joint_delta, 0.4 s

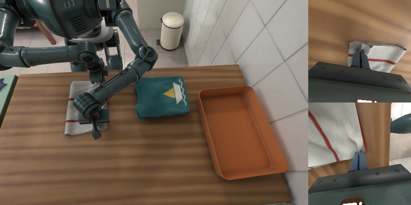R joints 94 -10 -93 88 -86 87 7, 336 142 23, 0 0 -100, -100 0 0, 2. L joints 78 28 -71 76 81 -96 -132, 549 139 23, 0 -11 -99, 4 -99 11, 3. Torso joints 255. Base. Camera 751 349 665, -41 6 -91, 7 100 3

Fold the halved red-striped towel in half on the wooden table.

R500497500514500499513530 L508514489502514502496529
